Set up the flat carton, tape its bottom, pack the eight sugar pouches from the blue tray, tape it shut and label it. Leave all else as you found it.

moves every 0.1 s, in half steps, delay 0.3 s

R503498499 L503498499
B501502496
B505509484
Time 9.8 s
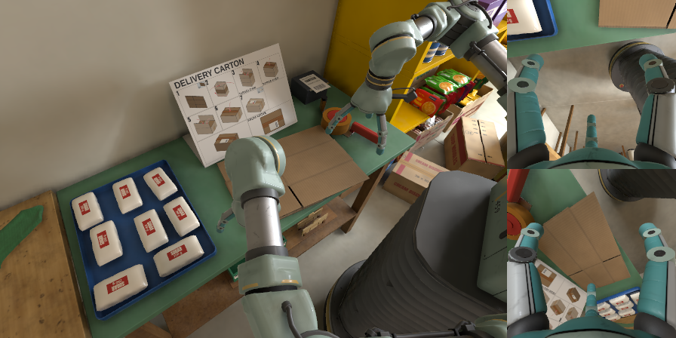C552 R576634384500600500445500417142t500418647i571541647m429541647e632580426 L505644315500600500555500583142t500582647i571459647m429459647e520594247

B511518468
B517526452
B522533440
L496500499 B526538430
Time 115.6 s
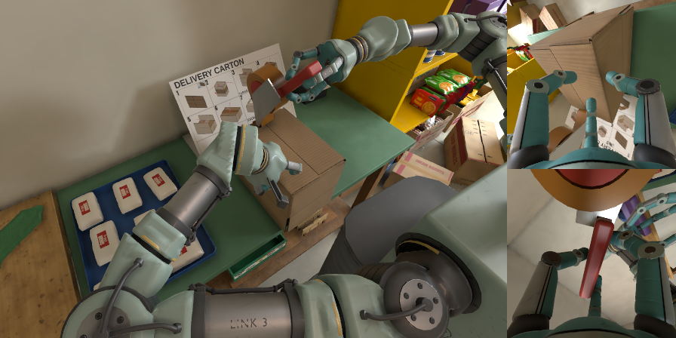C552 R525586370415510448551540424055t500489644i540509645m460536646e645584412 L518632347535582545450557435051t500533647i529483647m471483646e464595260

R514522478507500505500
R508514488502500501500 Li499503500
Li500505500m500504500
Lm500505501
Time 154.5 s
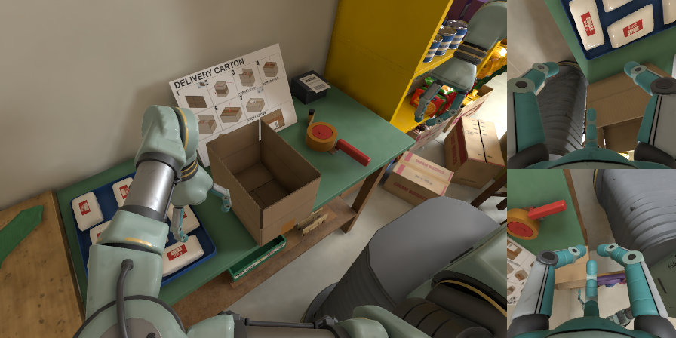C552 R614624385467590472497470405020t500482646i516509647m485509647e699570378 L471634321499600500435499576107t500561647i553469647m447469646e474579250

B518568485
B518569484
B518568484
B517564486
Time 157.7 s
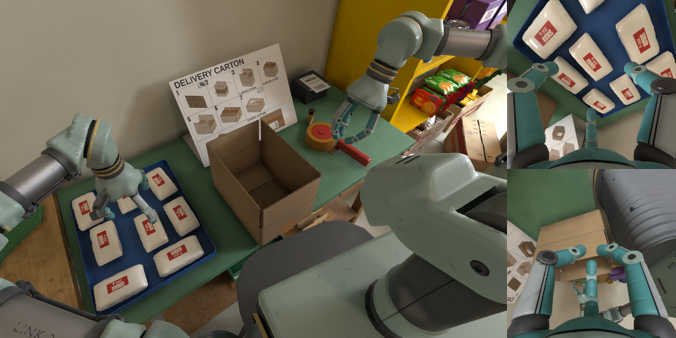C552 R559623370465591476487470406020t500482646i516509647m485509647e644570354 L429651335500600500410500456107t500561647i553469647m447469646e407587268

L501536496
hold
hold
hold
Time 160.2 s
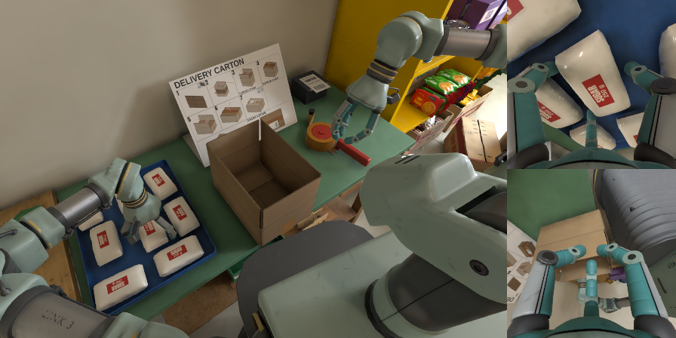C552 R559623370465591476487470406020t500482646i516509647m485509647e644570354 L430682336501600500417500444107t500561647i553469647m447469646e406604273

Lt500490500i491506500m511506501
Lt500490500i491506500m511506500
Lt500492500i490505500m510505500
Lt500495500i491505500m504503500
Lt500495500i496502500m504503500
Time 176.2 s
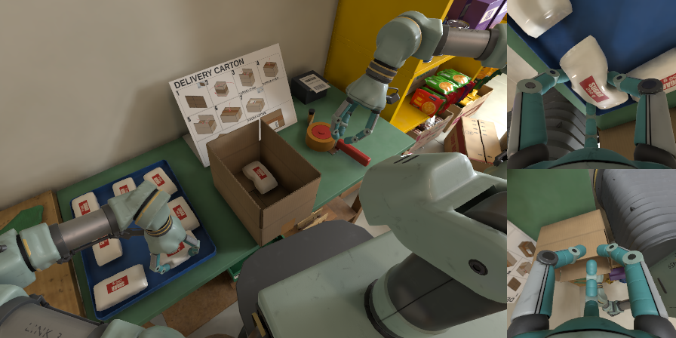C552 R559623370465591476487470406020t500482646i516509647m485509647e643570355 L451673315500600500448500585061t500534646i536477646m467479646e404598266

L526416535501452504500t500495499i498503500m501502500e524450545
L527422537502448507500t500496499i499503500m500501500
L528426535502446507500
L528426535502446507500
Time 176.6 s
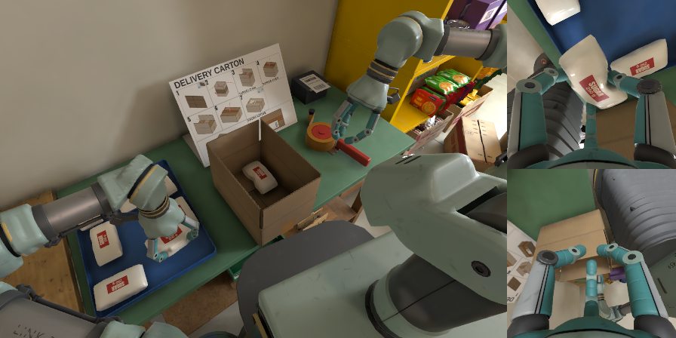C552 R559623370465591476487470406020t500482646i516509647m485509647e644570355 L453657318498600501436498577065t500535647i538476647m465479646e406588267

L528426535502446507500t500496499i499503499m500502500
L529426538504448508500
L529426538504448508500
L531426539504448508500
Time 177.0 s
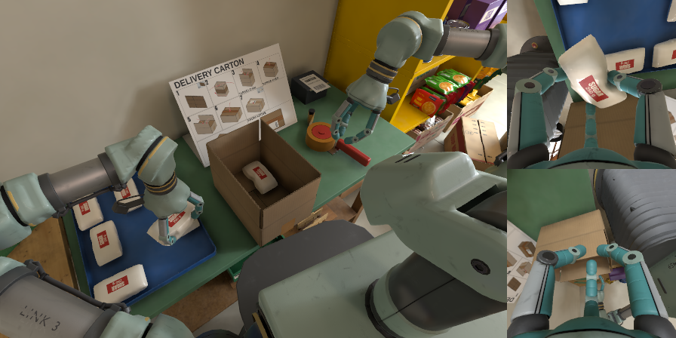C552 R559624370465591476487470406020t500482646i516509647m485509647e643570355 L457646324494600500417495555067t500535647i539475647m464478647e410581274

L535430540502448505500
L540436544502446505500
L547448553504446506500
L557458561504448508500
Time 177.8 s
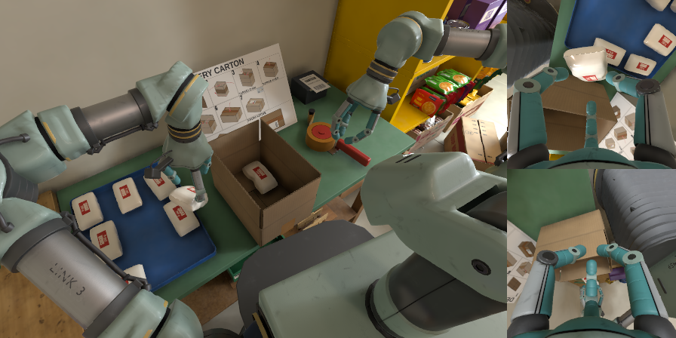C552 R559623370465591476487470406020t500482646i516509647m485509647e644570355 L469627339487599498401487502064t500532646i539477646m464479647e424568290

L569504567507462505500
L542500538505478504500
hold
hold
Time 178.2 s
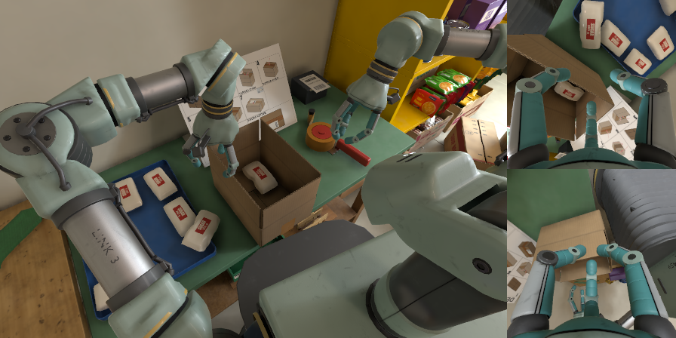C552 R559624370465591476487470406020t500482646i516509647m485509647e644570355 L482626353484599497405483474069t500542646i537478646m463479647e437566305

hold
hold
hold
L486498486498524499500t500502500i502499500m498499500
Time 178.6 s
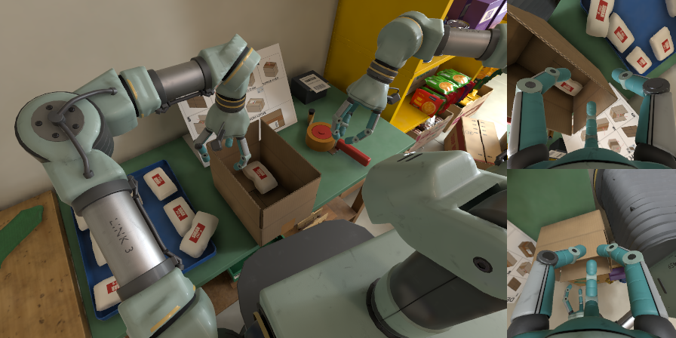C552 R559623370465591476487470406020t500482646i516509647m485509647e643570355 L485626356483598497407483467070t500543646i537478646m463479647e443566310

L473500475498550499500t500510500i509495500m491495500
L458500464496572499500t500518500i515491500m484491500
L455500460497580497500i513493500
L453500460497582497500
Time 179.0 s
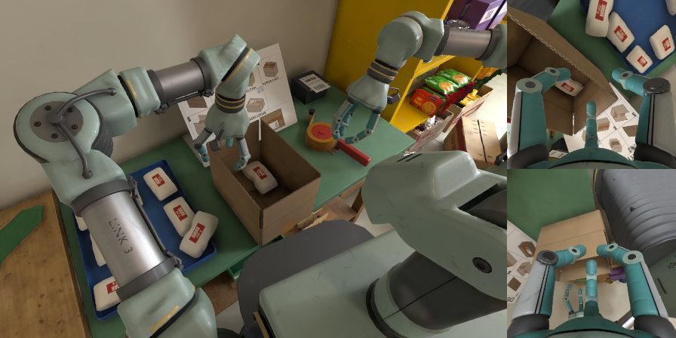C552 R559624370465591476487470406020t500482646i516509647m485509647e644570355 L484626355482598498405483476076t500546646i540477646m460477647e442566308

L454500462497582497500
L454500462496582499500
L454500462494582498500
L454500462494582498500
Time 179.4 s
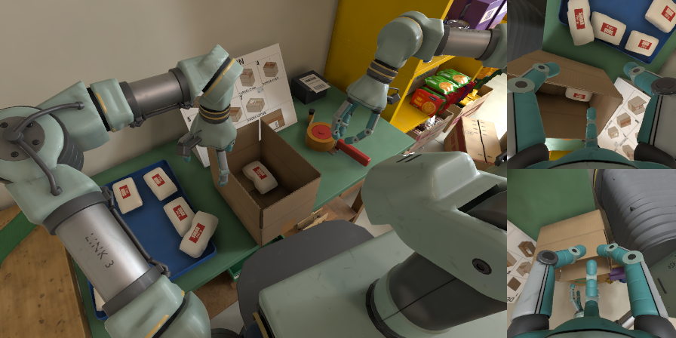C552 R559623370465591476487470406020t500482646i516509647m485509647e644570355 L478626350484599504402484513105t500561646i552470647m448470647e435566303

L452500462494582498500
L454502462496584499500
L458502464496584499500
L463506468497584497500
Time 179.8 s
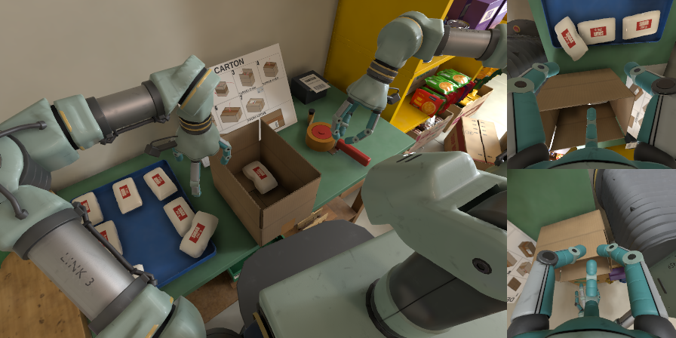C552 R559624370465591476487470406020t500482646i516509647m485509647e644570355 L471627345488599507417486554106t500561646i552470646m447470647e427566294

L467506469496582499500
L471510473497582501500
L477512475501582504500
L482516479504582508500
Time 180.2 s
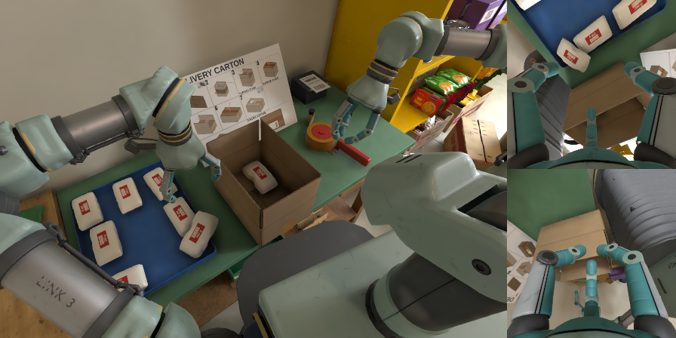C552 R559624370465591476487470406020t500482646i516509647m485509647e644570355 L465627340493599510449488585106t500561646i552470646m447470647e421568285

L488518481507582509500
L493522485507582509500
L497524486507582509500
L500526489507582509500
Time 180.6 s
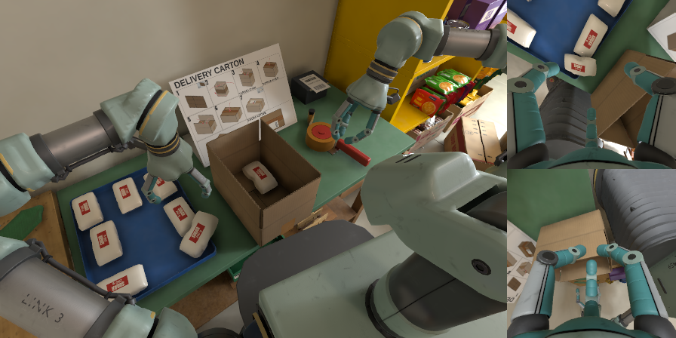C552 R559624370465591476487470406020t500482646i516509647m485509647e644570355 L461630336495599512490487599106t500561646i552470646m447470647e416570278

L500526489507582509500e486516480
L501528490509582510500e486516480
L501528490509582510500
L501526490509582510500
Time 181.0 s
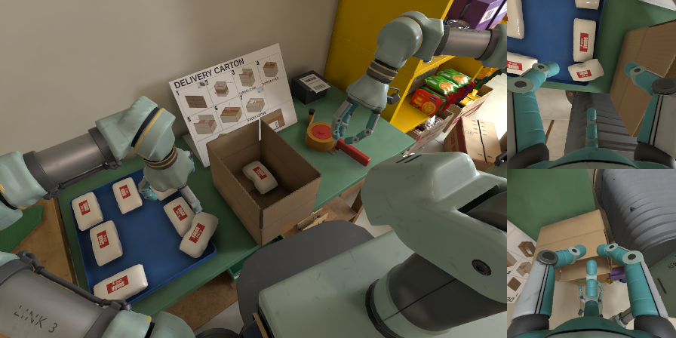C552 R559624370465591476487470406020t500482646i516509647m485509647e644570355 L460634335497598518534484593106t500561646i552470646m447470647e413573274

L501526490507582509500
L501526490507582509500
L501526490507582509500
L501528490509580510500
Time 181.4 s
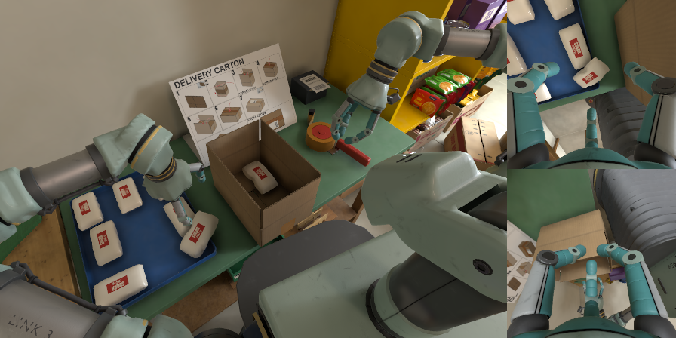C552 R559623370465591476487470406020t500482646i516509647m485509647e644570355 L461638334501597523571483569106t500561646i552470646m447470647e411576271

L501528490509582510500
L500530489509582510500
L500534489507582511500
L498544489509580512500e488524485
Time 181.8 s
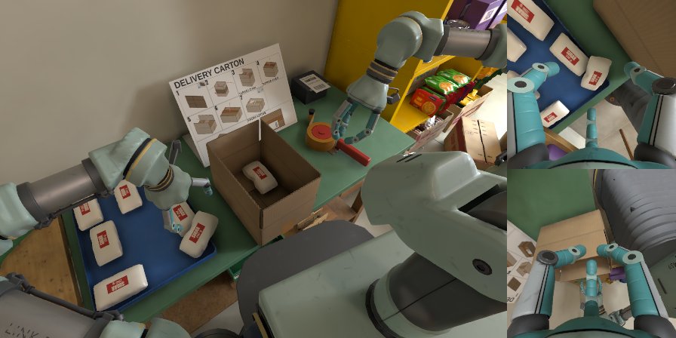C552 R559624370465591476487470406020t500482646i516509647m485509647e644570355 L461643333507597525594485531106t500561646i552470646m447470647e409579268

L497556486512578513500e490528486
L495562485515574512500
L495562485515566512500
L494550487512550508500
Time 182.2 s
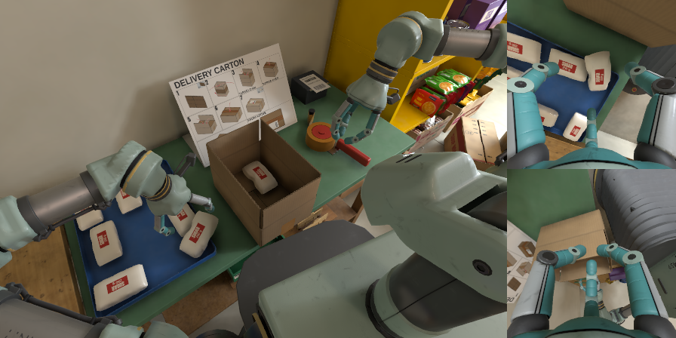C552 R559624370465591476487470406020t500482646i516509647m485509647e644570355 L461649331512596525599491488106t500561646i552470646m447470647e407583265

L495536490508534507500
L498520493505520504500
hold
hold
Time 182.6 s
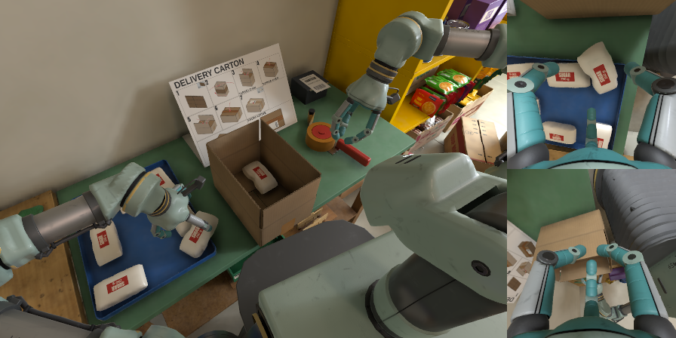C552 R559623370465591476487470406020t500482646i516509647m485509647e644570355 L460658330515595527589498455106t500561646i552470646m447470647e405588262

hold
hold
L501526498
L502552501
L503570503
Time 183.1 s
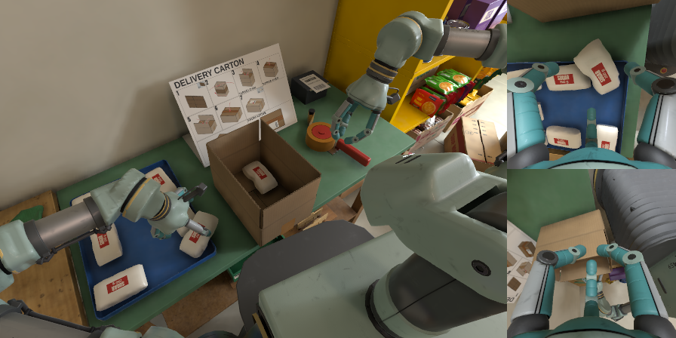C552 R559623370465591476487470406020t500482646i516509647m485509647e643570355 L460660329516595528586500449106t500561646i552470646m447470647e405590261

L506568508
L507560509
L509552510
L508536507
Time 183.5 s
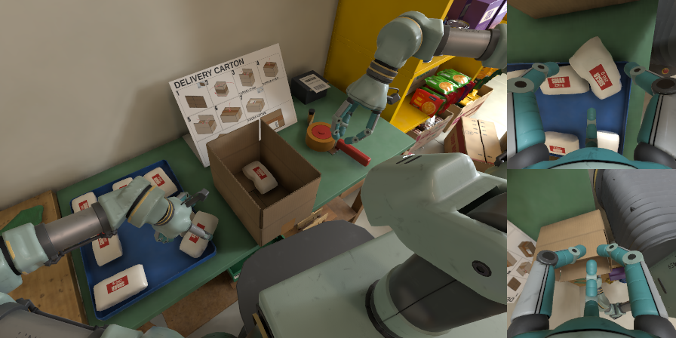C552 R559624370465591476487470406020t500482646i516509647m485509647e643570355 L460667330516595528586500449106t500561646i552470646m447470647e404593263

hold
L502506501
hold
hold
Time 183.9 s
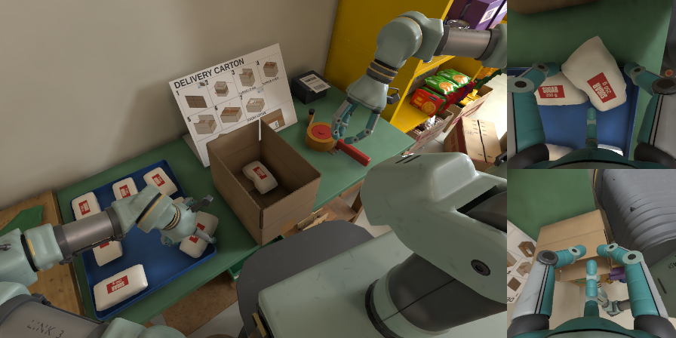C552 R559624370465591476487470406020t500482646i516509647m485509647e643570355 L461676331516595527586500450106t500561646i552470646m447470647e405598267

Lt500493500i496502500m503502500
Lt500485500i489506500m510506500
Lt500487500i489506500m510506500
Lt500493500i489506500m510506500
Li491505500m509505500
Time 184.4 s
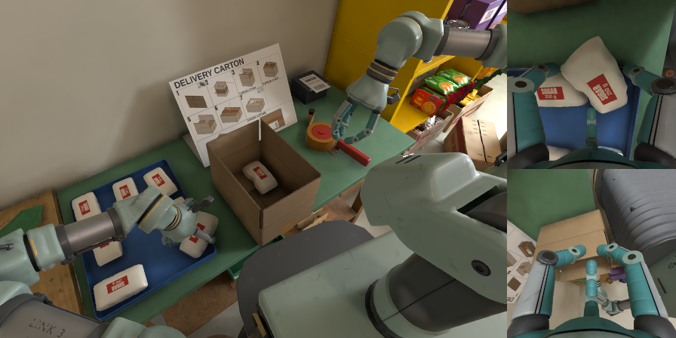C552 R559623370465591476487470406020t500482646i516509647m485509647e643570355 L461676331516595528586500450100t500557646i550471646m449471647e405599268

Lt500495500i496503500m504502500
Lt500496500i496503500m504503500
Lt500500499i496503500m504503500
hold
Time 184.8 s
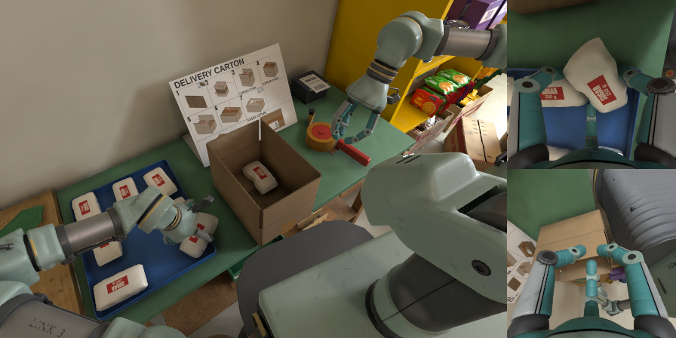C552 R559624370465591476487470406020t500482646i516509647m485509647e644570355 L461676331516595528586500450081t500551647i541475647m459476647e405599268

hold
Lt500498500i499501499m501501499
Lt500492500i493505498m508505498
Lt500486499i486509497m515509496
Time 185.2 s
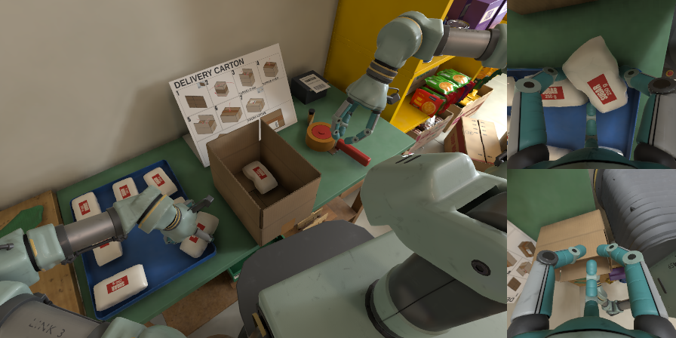C552 R559624370465591476487470406020t500482646i516509647m485509647e643570355 L461676331516595528586500450080t500552646i539476647m461477647e405599268

Lt500483498i483511496m518511495
Lt500484498i484511496m516511496
L501496498t500485498i486509497m513509497
L501492498t500489498i492506498m506505499
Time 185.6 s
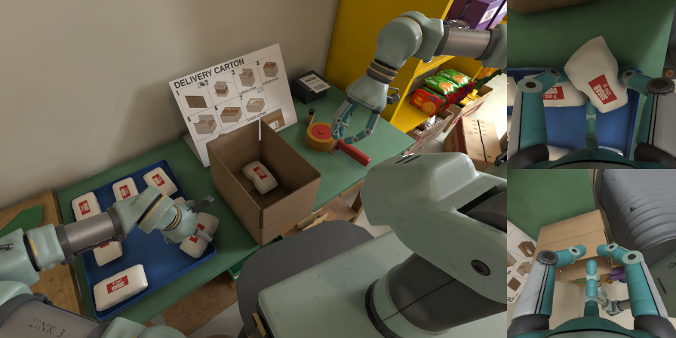C552 R559624370465591476487470406020t500482646i516509647m485509647e643570355 L461676331516595528586500450067t500547646i534479646m468480645e405599268

L501480498t500492499i495505499m502503500
L501464498498496499500t500493500i498504500m500502501
L501432498495488496500t500495500i499503501m499501501e506460496
L501402498490476492500i500503500m499501500e506444489
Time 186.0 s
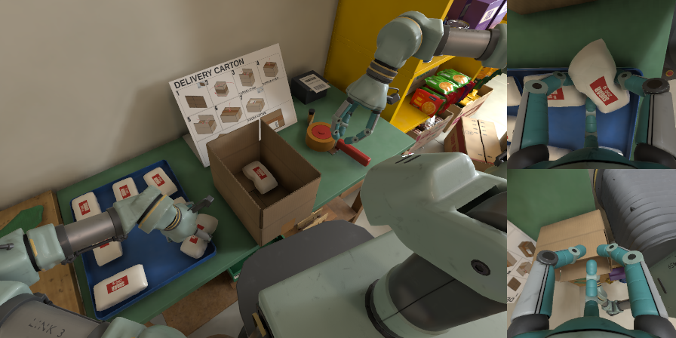C552 R559624370465591476487470406020t500482646i516509647m485509647e643570355 L461676331516595528586500450052t500541646i527482645m476485644e405599268

L504378499487468489500t500495499i499503500m499501500
L508372501485462488500t500496499i499503499
L515376501483458490500i500503499m499501500
L518382502481456489500
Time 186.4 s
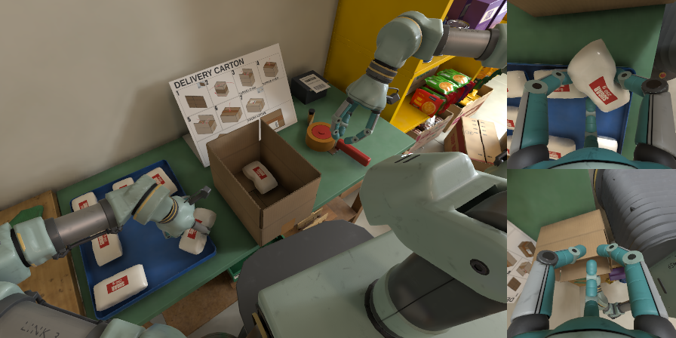C552 R559623370465591476487470406020t500482646i516509647m485509647e644570355 L461666331516595526590497456057t500542647i529481647m473483646e405594267

L520388503481454489500i500503500
L522390504481454489500t500496500
L529398508481454489500m499502500
L538406512481454489500e534442536
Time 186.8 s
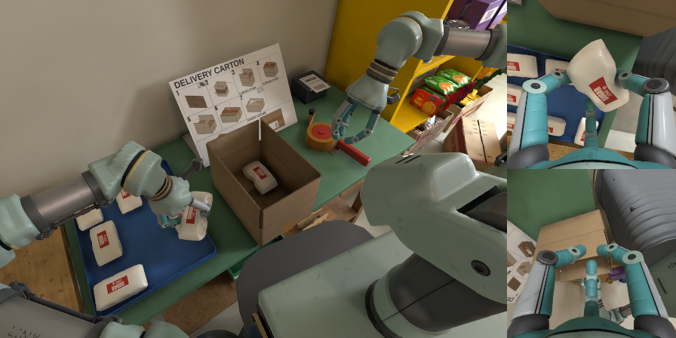C552 R559624370465591476487470406020t500482646i516509647m485509647e644570355 L463646332517596521597487480059t500543647i530480646m472482646e408582267

L555420520483456490500e539444550
L570436525482458491500e547448566
L589454536484460492500e556456586
L605472544483462494500e566462600
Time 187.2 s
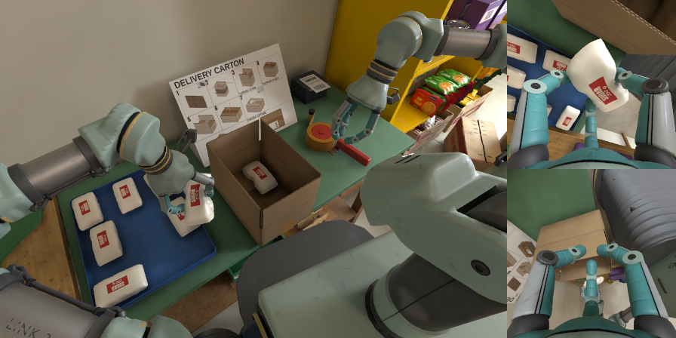C552 R559624370465591476487470406020t500482646i516509647m485509647e644570355 L467633333518597516598481503060t500543647i531479647m472482646e411576270

L622486552485464495500
L631494555485464495500
L635500555485464495500
L635502557487466495500
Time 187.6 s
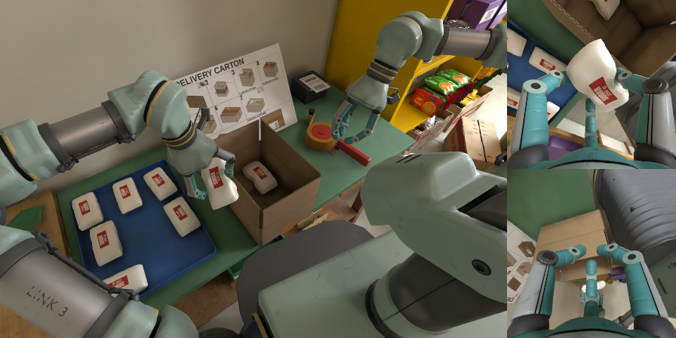C552 R559624370465591476487470406020t500482646i516509647m485509647e643570355 L481626339519598511594479526060t500543647i531479647m472482646e419568281

L626502551489468496500
L611502546489472494500
L583498534493478495500
L556498522495484496500
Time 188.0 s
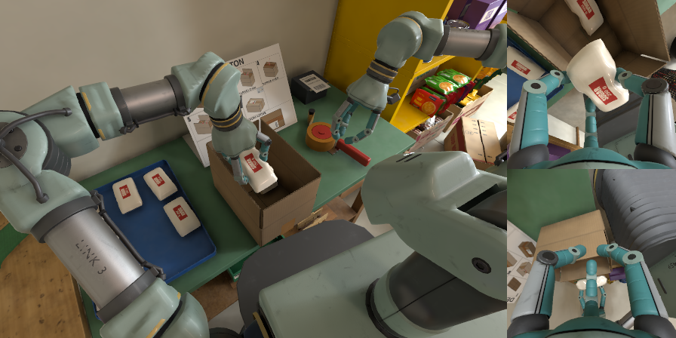C552 R559624370465591476487470406020t500482646i516509647m485509647e644570355 L501626348519598506587480545060t500543647i531479647m472482646e433564299

L530498511
hold
hold
hold
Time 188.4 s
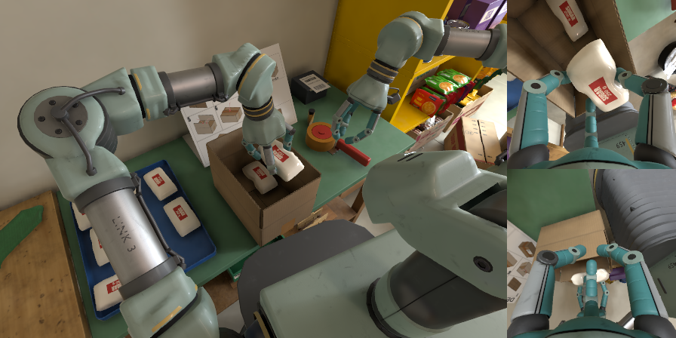C552 R559624370465591476487470406020t500482646i516509647m485509647e644570355 L515627354520598504581481556060t500543647i531479647m472482646e445564310

hold
hold
L499496496
L498496495
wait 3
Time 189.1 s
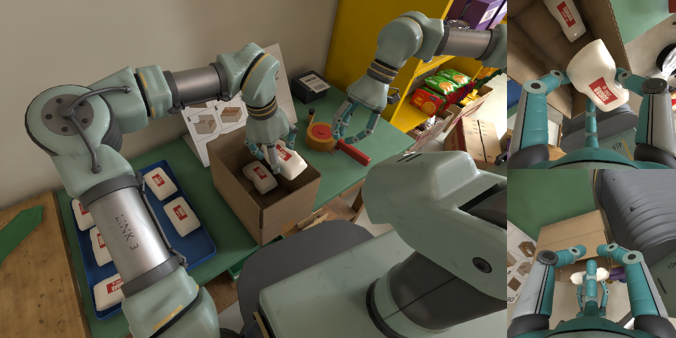C552 R559624370465591476487470406020t500482646i516509647m485509647e644570355 L516627355520598504580481557060t500543647i531479647m472482646e447564311

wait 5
L499502496
L501538496
L503578497
L503614497e495562532
L503630497e494570534
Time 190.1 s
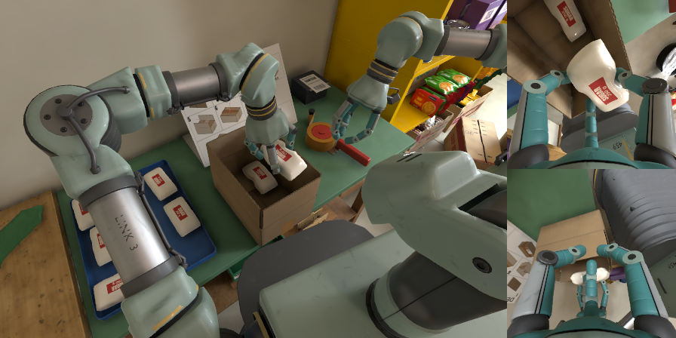C552 R559624370465591476487470406020t500482646i516509647m485509647e644570355 L516627355520598504580481557060t500543647i531479647m472482646e446564311

L505636498
L506636496
L506634496
L506628494
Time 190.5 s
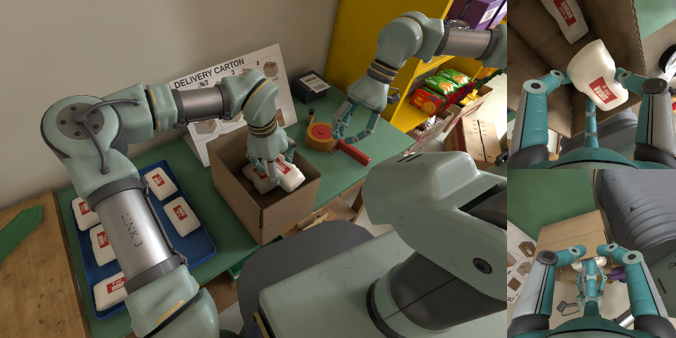C552 R559624370465591476487470406020t500482646i516509647m485509647e643570355 L516641355520598504580481557060t500543647i531479647m472482646e446572315

L510614495
L515598493
L516578491
L514560490
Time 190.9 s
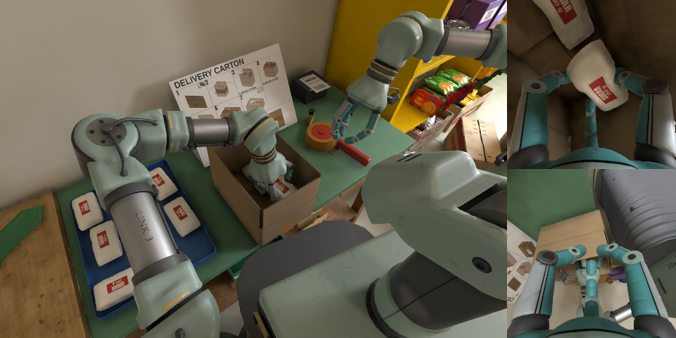C552 R559624370465591476487470406020t500482646i516509647m485509647e644570354 L517663355520598504580481557060t500543647i531479647m472482646e446584320

L512542491
L508526494
hold
L501506496m499501500
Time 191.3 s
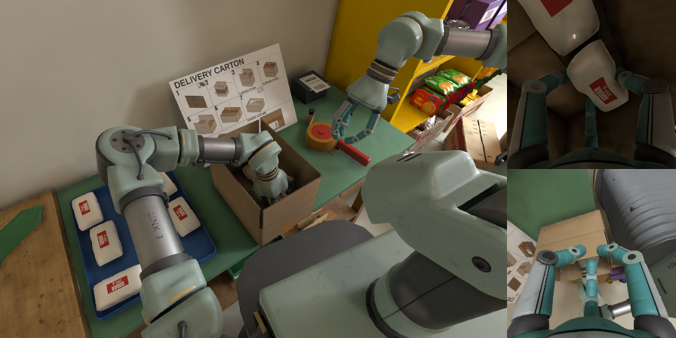C552 R559624370465591476487470406020t500482646i516509647m485509647e644570354 L520677354520598504580481557060t500543647i531479647m472482646e448594324

hold
hold
hold
hold
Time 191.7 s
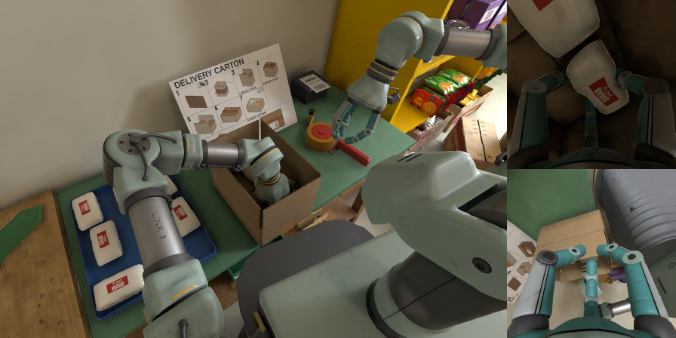C552 R559623370465591476487470406020t500482646i516509647m485509647e644570354 L521680354520598504580481557060t500543647i531479647m473482646e449596325

L501504496t500497500i500503500m497501501
Lt500502499i506499500m491497501
Lt500509499i513495500m483492501
L499500496t500512500i516494500m480491501
L499496496t500510500i514494500m482492500
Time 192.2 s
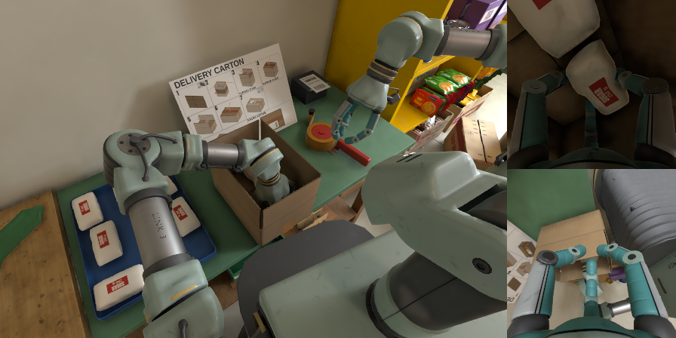C552 R559624370465591476487470406020t500482646i516509647m485509647e644570355 L521681354520598504580481557060t500543647i532479647m473482646e449596325

L497490497t500505500i512495499m491496499
L494478500i510496499m497499499
L489462502i505498500
L482434504t500499500i499500500
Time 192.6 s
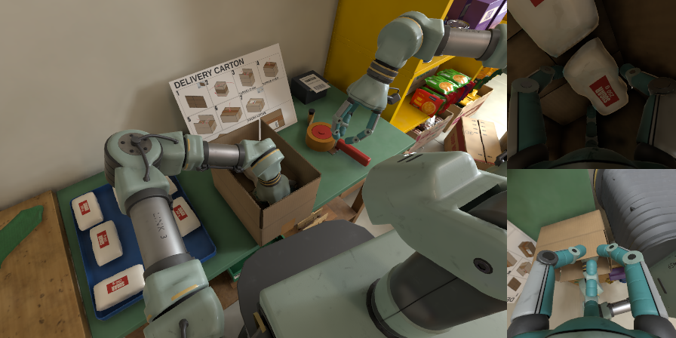C552 R559624370465591476487470406020t500482646i516509647m485509647e644570354 L521681353520598504580481557094t500556647i546473647m452472647e449596325

L480410503i496501500
L480382501
L485362499
L490348499
